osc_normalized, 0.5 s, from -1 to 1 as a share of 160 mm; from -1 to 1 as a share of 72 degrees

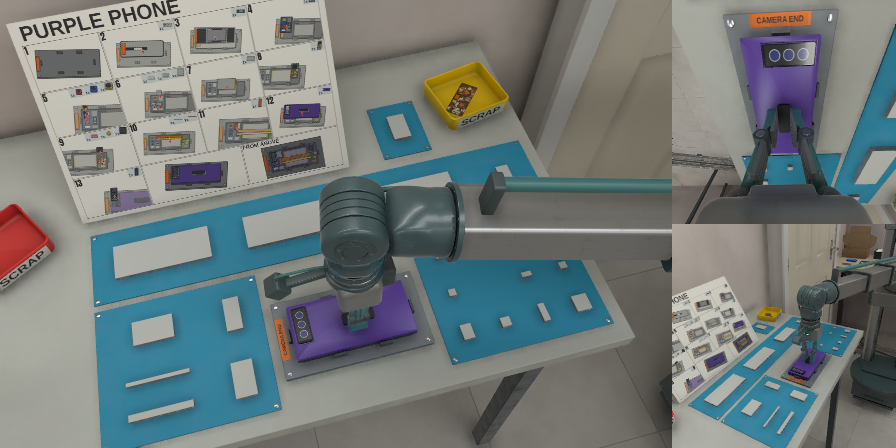R 929 -187 36, 0 0 -100, 0 -100 0, 15. Base. Camera 1011 147 813, -10 -52 -85, -97 24 -4

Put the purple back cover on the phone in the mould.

[-0.001, -0.002, -0.071, 0.000, 0.000, 0.000, 0.83, 0.000, 0.000, 0.000]
